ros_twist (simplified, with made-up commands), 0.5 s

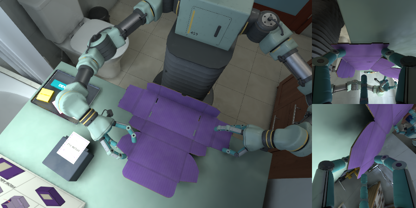R 695 -111 89, 20 85 -48, -11 51 85, 58, tips 0 -37 146, 32 19 147, -32 19 147. L 495 227 34, 1 -64 -77, 88 37 -31, 95, tips 0 55 146, 47 -30 146, -48 -28 146. Base. Camera 770 7 745, -38 -11 -92, -38 93 4

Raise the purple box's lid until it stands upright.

right_twist: {linear: {x: -0.041, y: -0.007, z: 0.065}, angular: {x: 0.34, y: 0.14, z: 0.06}}
right_gripper: {position: 0.058}
right_thumb: {thumb_x: 0.000, thumb_y: 0.000, thumb_z: 0.000}
right_index: {index_x: 0.000, index_y: 0.000, index_z: 0.000}
right_middle: {middle_x: 0.000, middle_y: 0.000, middle_z: 0.000}
left_twist: {linear: {x: 0.000, y: 0.000, z: 0.000}, angular: {x: 0.00, y: 0.00, z: 0.00}}
left_gripper: {position: 0.098}
left_thumb: {thumb_x: 0.000, thumb_y: 0.003, thumb_z: 0.002}
left_index: {index_x: 0.002, index_y: 0.004, index_z: 0.001}
left_middle: {middle_x: 0.000, middle_y: 0.000, middle_z: 0.000}
cmd_vel: {linear: {x: 0.000, y: 0.000}, angular: {z: 0.000}}
